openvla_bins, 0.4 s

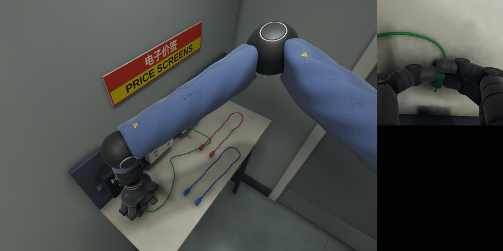R -165 289 778, 0 67 75, -63 58 -52, 1, tips 0 -14 158, 15 3 157, -15 15 161. Camera 1597, 0 -67 -75

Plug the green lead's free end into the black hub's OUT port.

128 128 128 128 128 128 9 128 122 129 128 136 129 128 134 129
